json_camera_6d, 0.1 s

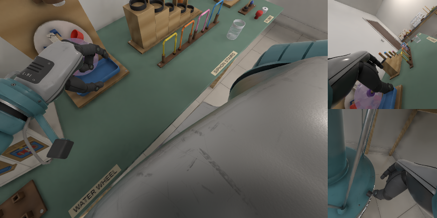R 100 236 735, 1 64 77, -100 3 -1, 26, tips 15 18 124, 15 75 126, 6 44 74. L -155 -96 270, 17 -25 95, -31 90 29, 37, tips 15 -11 125, 15 -83 126, 7 -44 74. Base. Head -45 68. Camera 1134, 0 -37 -93
{"right": {"position": [0.100, 0.236, 0.735], "rotation": [0.034, 0.767, -0.641, -0.999, 0.032, -0.015], "gripper": 0.026, "thumb": [0.015, 0.018, 0.124], "index": [0.015, 0.075, 0.126], "middle": [0.006, 0.044, 0.074]}, "left": {"position": [-0.155, -0.096, 0.270], "rotation": [0.934, 0.349, -0.075, -0.314, 0.905, 0.288], "gripper": 0.037, "thumb": [0.015, -0.011, 0.125], "index": [0.015, -0.083, 0.126], "middle": [0.007, -0.044, 0.074]}, "base": [0.000, 0.000, 0.000], "head": [-0.784, 1.188]}

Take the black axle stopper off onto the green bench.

{"right": {"position": [0.100, 0.245, 0.744], "rotation": [0.033, 0.766, -0.642, -0.999, 0.032, -0.014], "gripper": 0.026, "thumb": [0.015, 0.019, 0.124], "index": [0.015, 0.076, 0.126], "middle": [0.006, 0.044, 0.074]}, "left": {"position": [-0.155, -0.096, 0.270], "rotation": [0.934, 0.348, -0.075, -0.314, 0.905, 0.288], "gripper": 0.037, "thumb": [0.015, -0.011, 0.125], "index": [0.016, -0.083, 0.126], "middle": [0.007, -0.044, 0.074]}, "base": [0.000, 0.000, 0.000], "head": [-0.784, 1.188]}
